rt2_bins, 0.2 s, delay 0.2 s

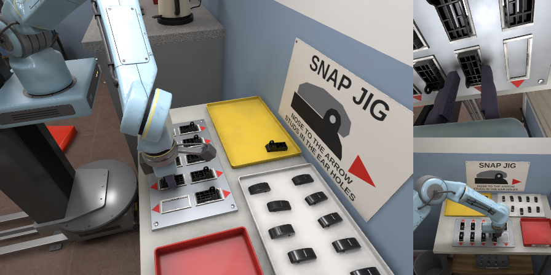R 418 -494 32, 9 0 -100, 0 -100 0, 31. Camera 431 -810 442, 16 72 -68, 97 -23 -2

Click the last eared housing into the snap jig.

0 141 130 135 127 122 125 145
